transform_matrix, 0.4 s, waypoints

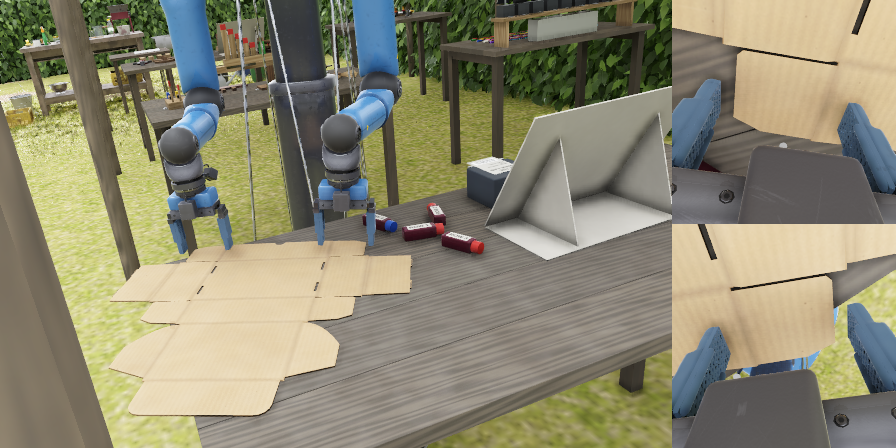R 362 -158 26, 0 5 -100, 0 -100 -5, 94. L 361 150 28, 0 -5 -100, 0 -100 5, 94. Base. Camera 1475 331 536, -91 -16 -39, -13 99 -11
right matrix: 1.000 0.001 -0.003 0.362 0.001 -0.999 0.051 -0.158 -0.003 -0.051 -0.999 0.026; gripper: 0.094
left matrix: 1.000 0.003 -0.002 0.361 0.003 -0.999 -0.054 0.150 -0.002 0.054 -0.999 0.028; gripper: 0.094
base: 0.000 0.000 0.000

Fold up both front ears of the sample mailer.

right matrix: 1.000 0.001 0.002 0.361 0.001 -0.999 0.038 -0.147 0.002 -0.038 -0.999 0.012
left matrix: 1.000 0.003 0.003 0.361 0.003 -0.999 -0.037 0.140 0.003 0.037 -0.999 0.012
